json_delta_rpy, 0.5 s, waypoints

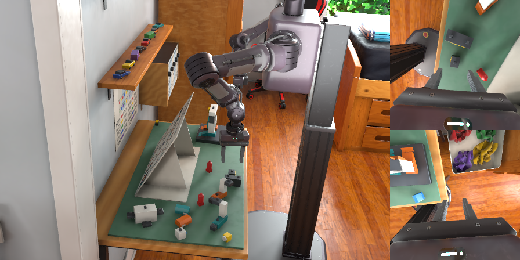R 258 -324 139, 0 0 -100, 6 -100 0, 36. L 214 168 76, 0 0 -100, 97 25 0, 62. Base. Camera 94 1689 954, 16 -88 -45, -98 -20 4

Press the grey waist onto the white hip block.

{"right": {"position": {"x": 0.5, "y": -0.7, "z": 0.1}}, "left": {"position": {"x": -5.6, "y": 11.5, "z": -17.8}, "rotation": {"roll": 0.4, "pitch": -0.1, "yaw": -5.6}, "grip": 0.45}, "base": {"forward": -0.2, "left": 0.0, "turn_left": 0.0}}
